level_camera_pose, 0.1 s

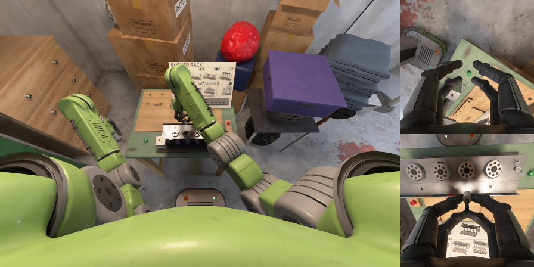R -76 584 402, 1 100 0, -100 1 0, 10, tips 18 -12 146, 18 13 146, -18 5 144, -18 -5 144. L -429 622 302, 0 100 0, -51 0 86, 18, tips 19 17 146, 18 -17 146, -18 -17 147, -18 17 146. Base. Head 0 62. Camera 784, 0 88 47, 100 0 0
R481646350501600500400501500010t500500500i500500500m500500500r500500500 L393656325500600500449500586018t500500500i500500500m500500500r500500500 B500500500 E500500

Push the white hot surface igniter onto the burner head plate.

R474649350500600500400500500000t500519491i500473486m500479488r500521488 L393656325501600500450500586018t500499500
